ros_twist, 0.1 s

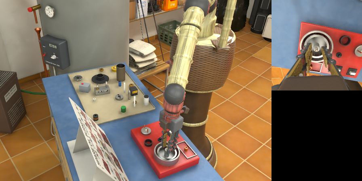R 396 694 112, 1 0 -100, 51 -86 0, 29. Base. Camera 685 1513 997, -14 -81 -57, -99 15 2

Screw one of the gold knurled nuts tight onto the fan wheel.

twist: {linear: {x: 0.009, y: -0.085, z: 0.100}, angular: {x: 0.01, y: 0.00, z: -0.04}}
gripper: {position: 0.029}
cmd_vel: {linear: {x: 0.000, y: 0.000}, angular: {z: 0.00}}
